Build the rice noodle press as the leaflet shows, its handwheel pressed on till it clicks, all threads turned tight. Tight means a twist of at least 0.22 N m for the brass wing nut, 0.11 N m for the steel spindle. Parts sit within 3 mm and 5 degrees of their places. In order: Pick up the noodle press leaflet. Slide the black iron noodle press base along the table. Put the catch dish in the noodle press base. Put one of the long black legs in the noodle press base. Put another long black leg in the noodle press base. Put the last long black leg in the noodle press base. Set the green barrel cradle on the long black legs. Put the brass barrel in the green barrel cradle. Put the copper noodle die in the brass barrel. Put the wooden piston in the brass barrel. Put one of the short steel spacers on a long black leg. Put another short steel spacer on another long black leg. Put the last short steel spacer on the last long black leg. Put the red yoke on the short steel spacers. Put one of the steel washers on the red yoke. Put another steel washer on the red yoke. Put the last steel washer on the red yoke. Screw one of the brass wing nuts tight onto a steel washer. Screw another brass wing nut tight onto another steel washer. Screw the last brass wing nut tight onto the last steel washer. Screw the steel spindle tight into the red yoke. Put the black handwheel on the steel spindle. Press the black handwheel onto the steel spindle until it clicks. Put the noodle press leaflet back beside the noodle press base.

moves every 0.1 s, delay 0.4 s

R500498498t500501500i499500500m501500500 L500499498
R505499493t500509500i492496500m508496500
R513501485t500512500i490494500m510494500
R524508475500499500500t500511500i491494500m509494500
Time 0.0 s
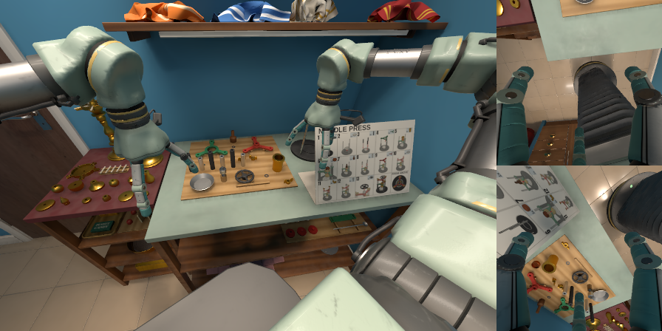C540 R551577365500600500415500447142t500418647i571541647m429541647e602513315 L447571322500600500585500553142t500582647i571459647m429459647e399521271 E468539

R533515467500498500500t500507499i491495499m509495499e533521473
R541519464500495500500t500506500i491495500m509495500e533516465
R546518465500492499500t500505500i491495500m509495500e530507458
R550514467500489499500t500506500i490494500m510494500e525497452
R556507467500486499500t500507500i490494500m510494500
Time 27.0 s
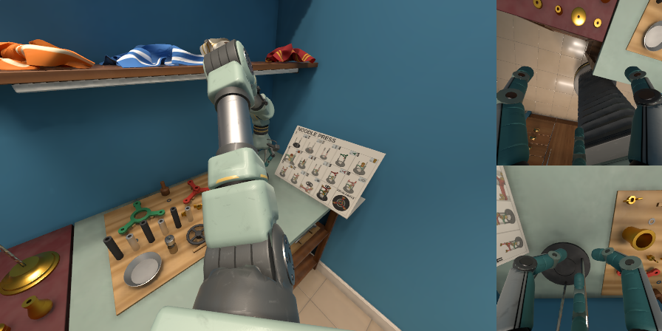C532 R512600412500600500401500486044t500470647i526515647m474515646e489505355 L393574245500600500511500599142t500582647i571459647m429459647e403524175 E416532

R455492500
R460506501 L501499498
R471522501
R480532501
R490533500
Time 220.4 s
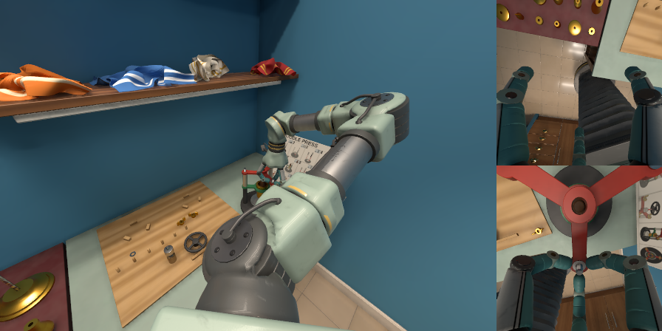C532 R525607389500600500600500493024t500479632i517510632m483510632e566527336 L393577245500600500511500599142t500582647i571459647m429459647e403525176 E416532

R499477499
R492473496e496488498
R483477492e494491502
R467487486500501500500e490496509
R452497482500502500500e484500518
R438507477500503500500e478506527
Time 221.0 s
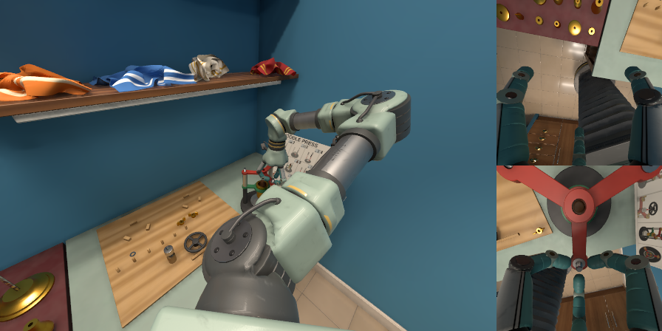C532 R524604389500600500600500493027t500478632i518511632m482510632e566525335 L393577245500600500511500599142t500582647i571459647m429459647e403525176 E416532

R430514474500505500500e472511534
R427518473500506500500e466516539
R426520472500506501500
R427522472500506501500
R427523472500507501500
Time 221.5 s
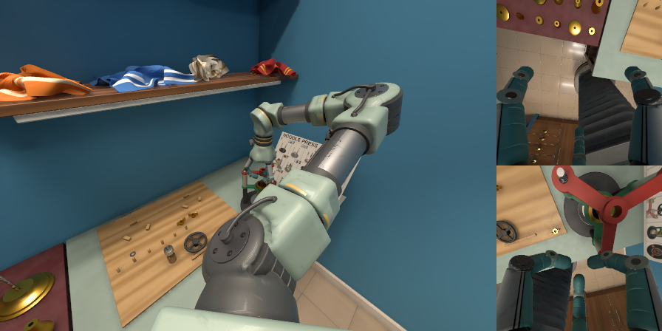C532 R510600384500600500600500491027t500478632i518511632m482510632e561523340 L393577245500600500511500599142t500582647i571459647m429459647e403525176 E416532

R427524472500507501500
R427524472500507501500e435538539
R427524472500507500500e432544535
R428525473500507500500e428549529
R428525473500507500500
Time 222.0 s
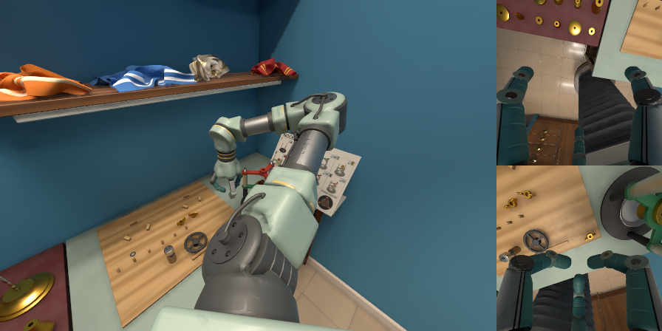C532 R478609373501600500599499483027t500478632i518511632m482510632e544531356 L393577245500600500511500599142t500582647i571459647m429459647e403525176 E416532

R428526472500507501500
R428526472500507501500
R428526472501507501500
R428527473501506501500
R429528473501506501500e423544483
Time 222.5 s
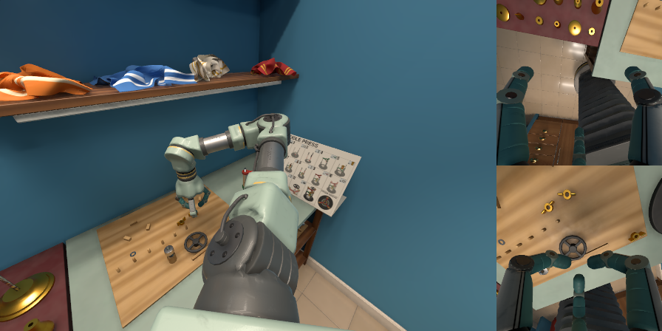C532 R447620362501600500596499473027t500478632i518511632m482510632e516548370 L393577245500600500511500599142t500582647i571459647m429459647e403525175 E416532

R431529474500505500500
R436530475500504500500
R445529479501503501500
R456528483
R471524488
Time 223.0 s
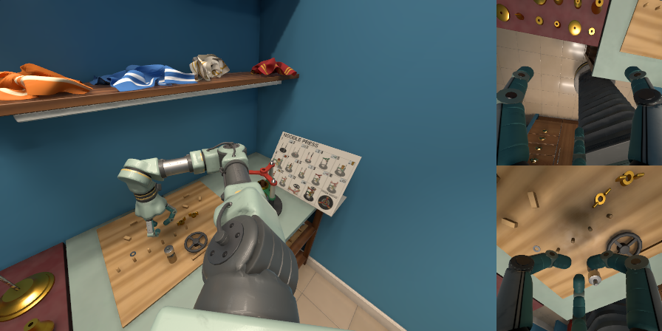C532 R417632351500600500593500464027t500478632i518511632m482510632e485571370 L393576245500600500511500599142t500582647i571459647m429459647e404525175 E416532

R483520492500500501500
R493512496
hold
hold
hold
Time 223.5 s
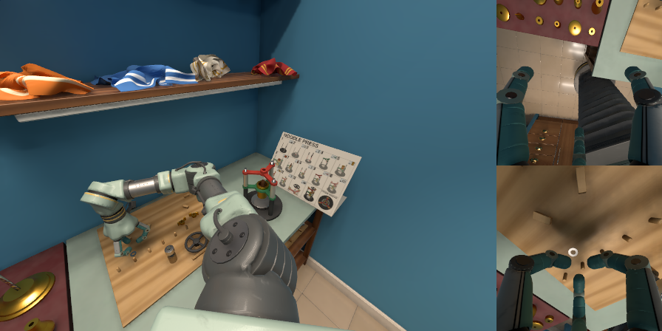C532 R394645343501600500591500460027t500478632i518511632m482510632e463582360 L394577245500600500511500599142t500582647i571459647m429459647e404525176 E416532

hold
hold
hold
R501499500
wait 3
R501506499
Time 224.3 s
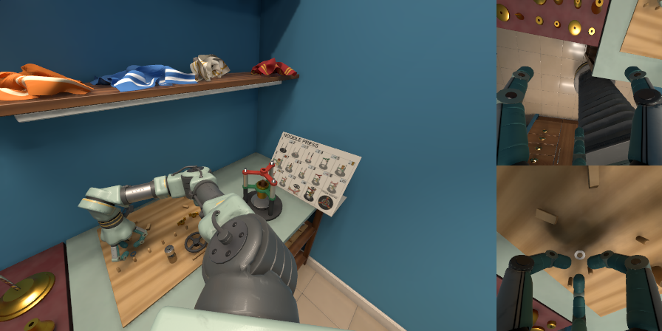C532 R392648342500600500592500460027t500478632i518511632m482510632e461584359 L394577245500600500511500599142t500582647i571459647m429459647e404525176 E416532

R501514498
R502520498
R502519498
R501515499
R501510499
hold
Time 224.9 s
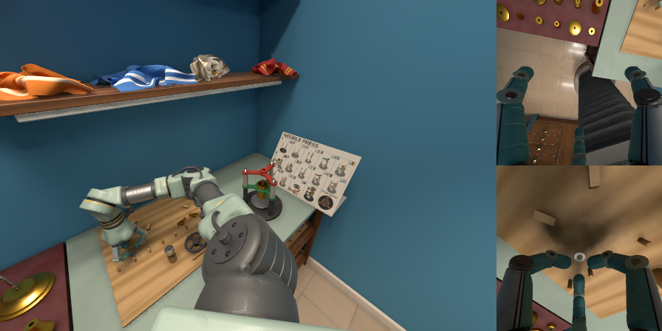C532 R392650342500600500592500460027t500478632i518511632m482510632e461585358 L394577245500600500511500599142t500582647i571459647m429459647e404525176 E416532

Ri500500501
Rt500500501m500501501
Rt500504501i498498501m503499501
Rt500505501i492495501m504498501
Ri496498501
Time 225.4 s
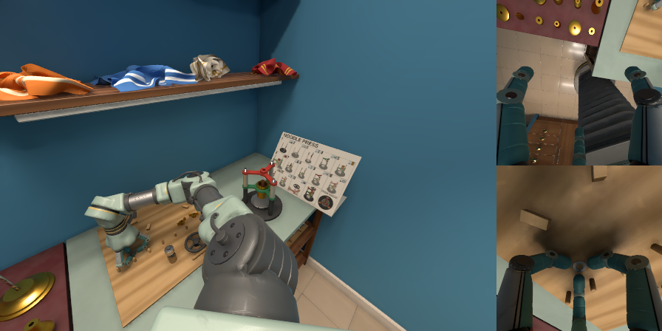C532 R392656342500600500592500460026t500479632i518511632m482510632e461588357 L394577245500600500511500599142t500582647i571459647m429459647e404525176 E416532

Rt500504500i496498500m504498500
Rt500503500i497498500m504498500
Rt500503500m504498500
Rt500502498i495497497m505497497
Rt500511492i484491487m516491487
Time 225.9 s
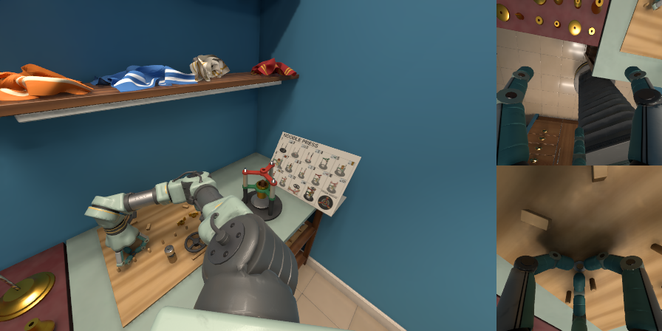C532 R392656342500600500592500460017t500483632i513508632m485509632e460588357 L394577245500600500511500599142t500582647i571459647m429459647e404525176 E416532

Rt500518485i476486476m524486476
Rt500520484i474486474m525485474
R502501499i475486474
R502497499i475486475m525485475
R502491499t500518485i475486476m524486476
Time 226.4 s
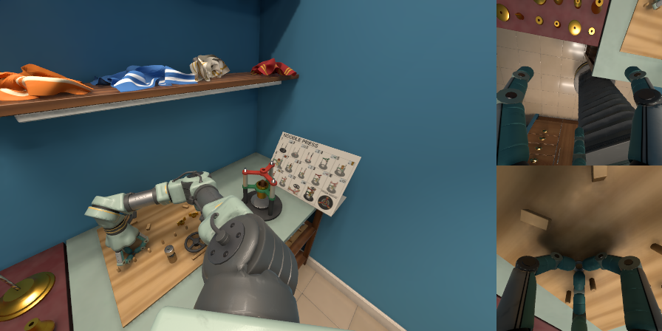C532 R392656342500600500592500460014t500485632i513507632m487508632e460588357 L394577245500600500511500599142t500582647i571459647m429459647e404525176 E416532

R502483499m523486477
R501477499t500517487i477488479m522487480
R501481499t500516487i478488480m521488480
Rm521488481
hold
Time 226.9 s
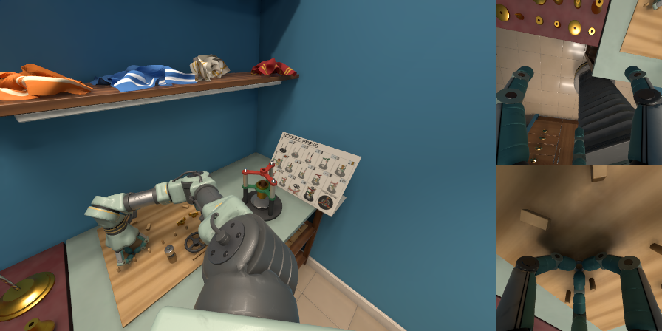C532 R392656342500600500592500460014t500485632i513507632m487508632e461588357 L394577245500600500511500599142t500582647i571459647m429459647e404525176 E416532

hold
hold
R508490503
R517481509t500516488i479489481
R531469519
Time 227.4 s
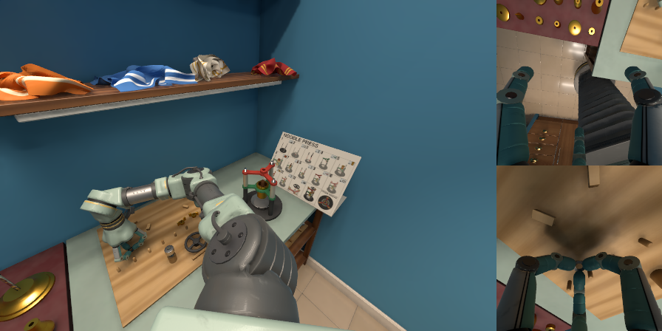C532 R392650342500600500592500460014t500485632i513507632m487508632e461585358 L394577245500600500511500599142t500582647i571459647m429459647e404525176 E416532

R542463526
R551459532500498500500
R557459535500496499500
R561460537500495499500
R562462538500494500500
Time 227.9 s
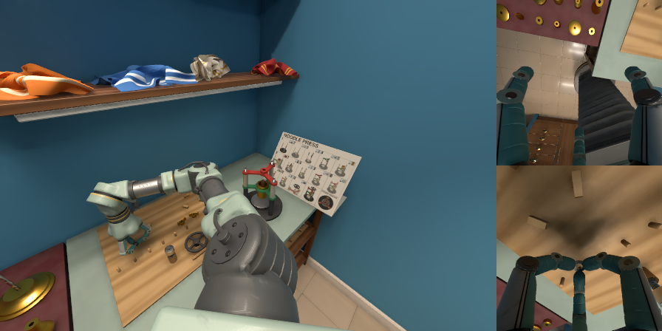C532 R398644346500600500592500460014t500485632i513507632m487508632e466582362 L394577245500600500511500599142t500582647i571459647m429459647e404525176 E416532

R563463538500494500500m520488482
R564465538500493500500
R564465539500493499500
R564466539500492499500
R564466539500492499500
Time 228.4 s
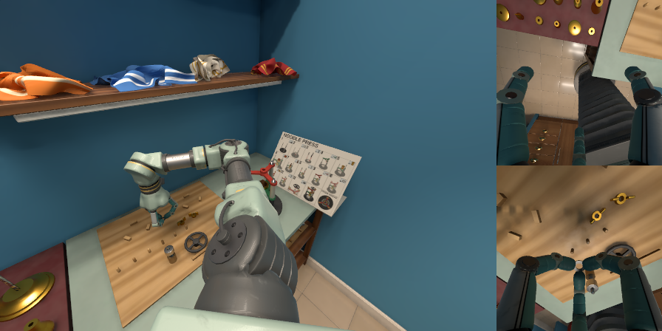C532 R422628362500600500594500465013t500485632i513507632m487508632e489567371 L394577245500600500511500599142t500582647i571459647m429459647e404525175 E416532

R564467539500492500500
R564468539500492500500
R565469539500492500500
R566469540500492500500e540473480
R566471540500492500500e536478480
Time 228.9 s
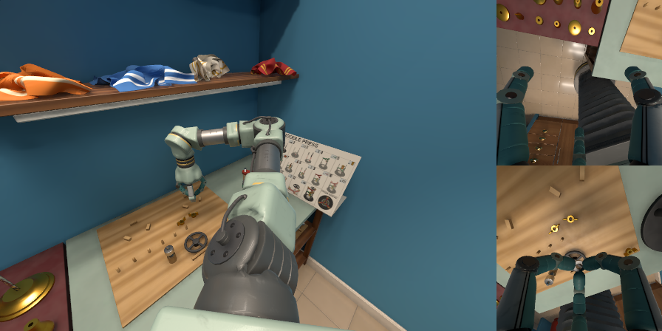C532 R448614378500600500597500476013t500485632i513507632m487508632e516549370 L393577245500600500511500599142t500582647i571459647m429459647e403525175 E416532

R563474538500492500500e528482483
R559478535500493499500e521485485
R552485531500495499500
R543492525
R530501517
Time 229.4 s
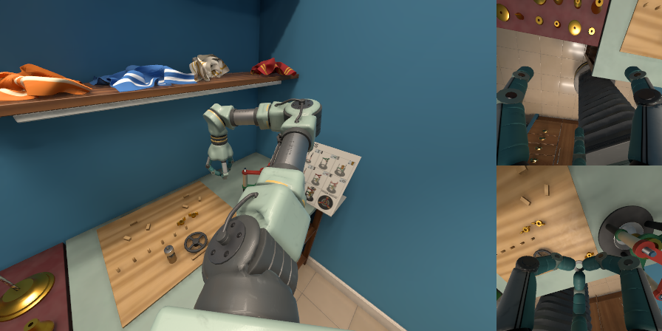C532 R476602396500600500599500487013t500485632i513507632m487508632e536535362 L393577245500600500511500599142t500582647i571459647m429459647e403525175 E416532

R519507510501499500500
R510508505
hold
hold
hold
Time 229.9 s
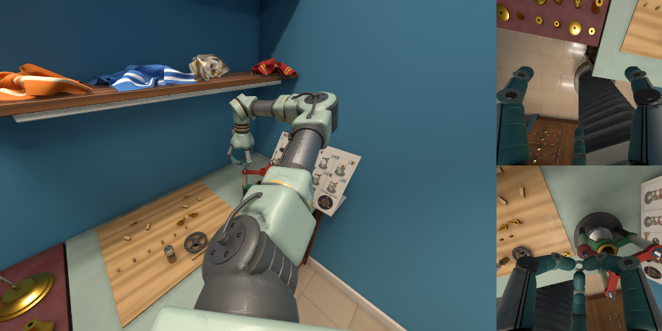C532 R494597407500600499600500493013t500485632i513507632m487508632e543530357 L393576245500600500511500599142t500582647i571459647m429459647e403525175 E416532

hold
hold
R500499498
hold
hold
R501498498
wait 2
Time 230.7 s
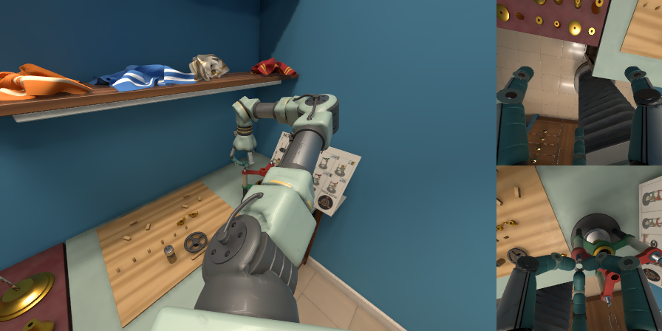C532 R496600408500600500600500493013t500485632i513507632m487508632e544531357 L393576245500600500511500599142t500582647i571459647m429459647e403525175 E416532

hold
R501503499
R502507499
R502510499
R502508499i478490481m519487482
R501504499
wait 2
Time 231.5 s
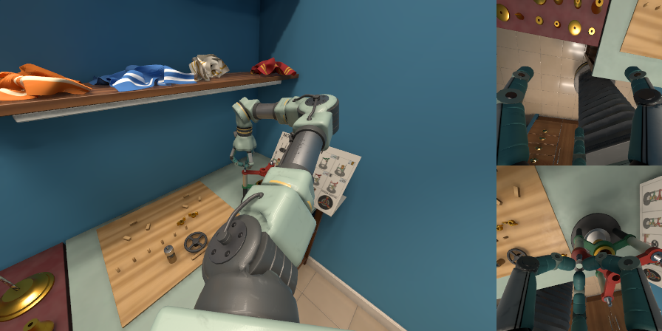C532 R496601408500600500600500493013t500485632i513507632m487508632e544531357 L393576245500600500511500599142t500582647i571459647m429459647e403525175 E416532

R501499499
hold
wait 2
R501502499
R501505499
R501508499
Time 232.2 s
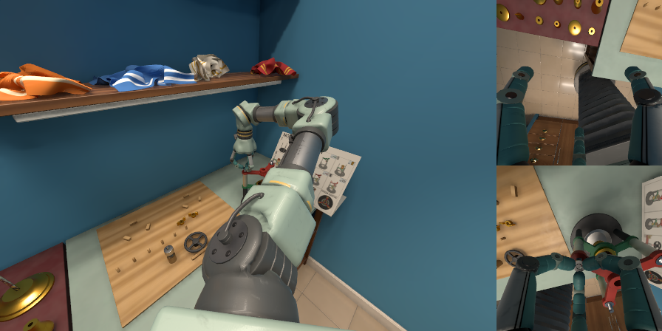C532 R496603408500600500600500493013t500485632i512507632m487507632e544533357 L393576245500600500511500599142t500582647i571459647m429459647e403525175 E416532

R501508499t500512491i483492487m515490488
Rt500504497i494497496m506496496
R501502498t500499500i501500500m499500500
Rt500498500i502501500m498501500
Rt500496500i503502500m497502500
Rt500494500i505504500m495503500
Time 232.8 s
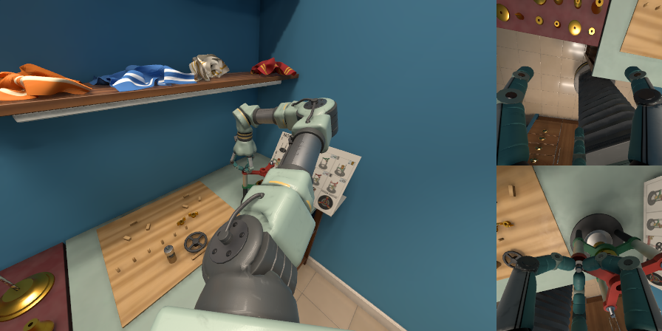C532 R496606408500600500600500493013t500485632i512507632m487507632e544534358 L393576245500600500511500599142t500582647i571459647m429459647e403525175 E416532

hold
Ri503502500
hold
hold
R501497499
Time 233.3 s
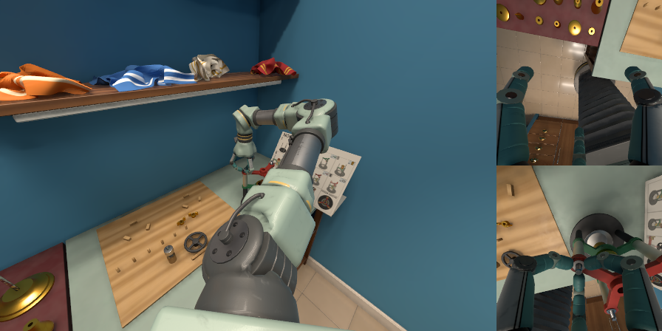C532 R496607408500600500600500493021t500481632i515509632m484509632e544534358 L393576245500600500511500599142t500582647i571459647m429459647e403525175 E416532

R501489499
R501481499
R501476499
R501478498e498495500
hold
R501493499
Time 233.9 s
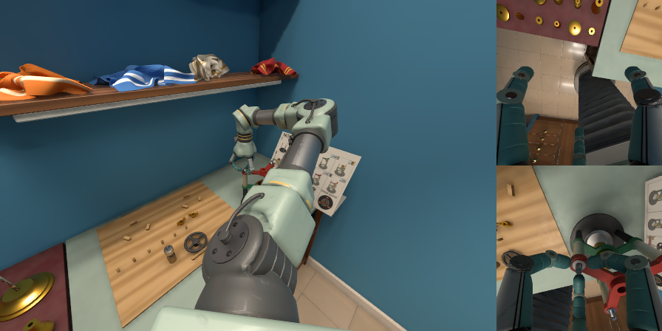C532 R496606408500600500600500493027t500478632i518511632m482510632e544534357 L393576245500600500511500599142t500582647i571459647m429459647e403525175 E416532

hold
hold
hold
Ri501500501m500501501
Rt500493506i507504506m494504506
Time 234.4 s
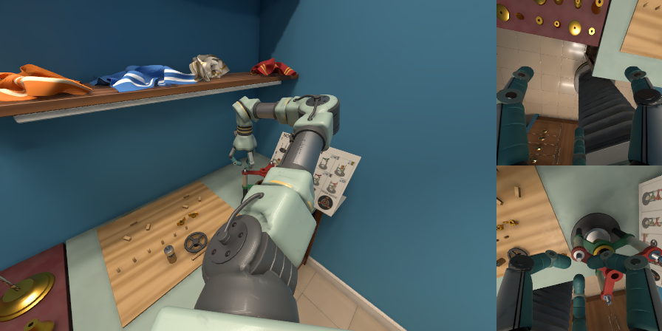C532 R496599408500600500600500493027t500478632i518511632m482510632e544531357 L393577245500600500511500599142t500582647i571459647m429459647e403525175 E416532

Rt500476514i523513515m478513515
Rt500460515i537521515m463521515
Rt500454508i543525507m457525507
Rt500466500i531518499m468518499
Rt500480497
hold
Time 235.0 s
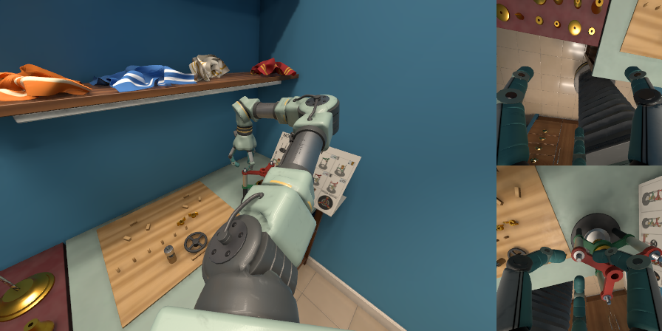C532 R496599408500600500600500493059t500462644i533519644m468519644e544531357 L393577245500600500511500599142t500582647i571459647m429459647e403525175 E416532

hold
hold
hold
R501497486t500506500i496498500m504498500
R500496473500499500500t500513500i489494500m511494500
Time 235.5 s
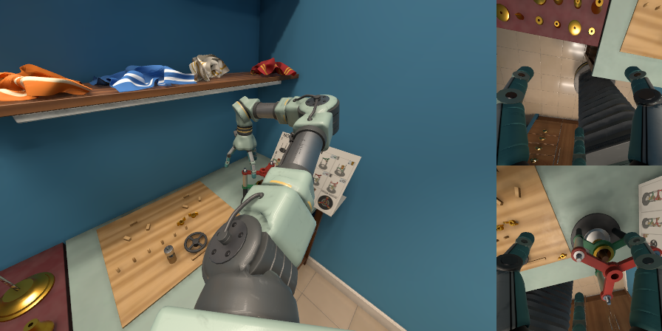C532 R496599408500600500600500493142t500418647i570540647m430541646e544531357 L393577245500600500511500599142t500582647i571459647m429459647e403525175 E416532

R499498456500495500500t500512500i489494500m511494500
R498503447500490500500t500509500i490494500m510494500
R497516445500485500500t500506500i490494500m510494500e520505488
R497531448499481500500t500505500i490494500m510494500
R496549456499479500500t500505500i490494500m510494500
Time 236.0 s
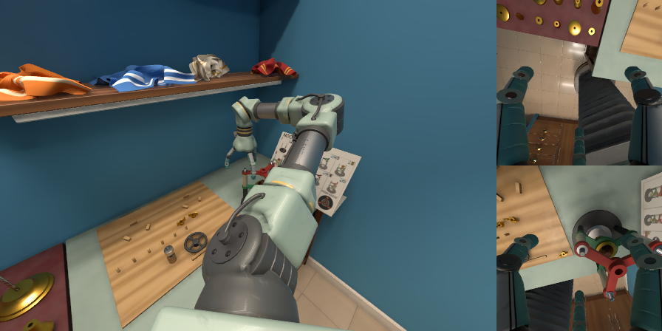C532 R496599403500600500600500494129t500428647i563536647m437536647e546531355 L393577245500600500511500599142t500582647i571459647m429459647e403525175 E416532

R495561463499478500500t500507500i490494500m510494500
R494568470500480501500t500508500i490494500m510494500e496528511
R495567477500483501500t500509500i490494500m510494500e491528514
R497560483500489501500t500509500i490494500m510494500e489527514
R499550489500494500500t500509500i490494500m510494500e488522513
